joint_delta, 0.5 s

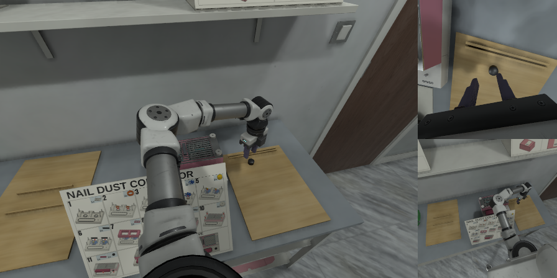R joints -10 97 104 86 82 77 77, 725 -298 85, -1 0 -100, 48 -88 -1, 40. Torso joints 677. Base. Camera 250 -18 672, 70 -15 -70, -21 -98 0

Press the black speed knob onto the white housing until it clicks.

R532487504466509497548500 B500500500
